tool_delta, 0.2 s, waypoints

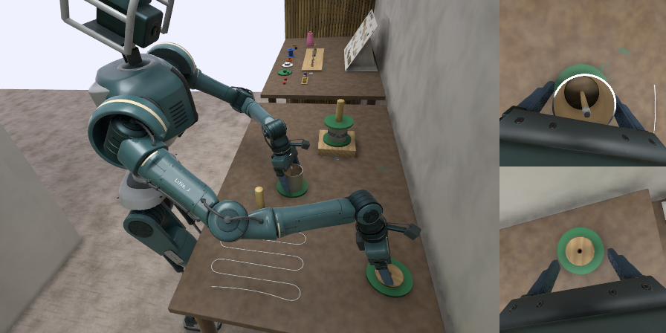R 286 693 440, 37 92 -9, -24 0 -97, 89. L 91 724 825, 26 96 -13, -47 0 -88, 102. Base. Camera 765, -6 62 78, 100 9 0

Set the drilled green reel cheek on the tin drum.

R498496511500500499500 L500500473 B500500500
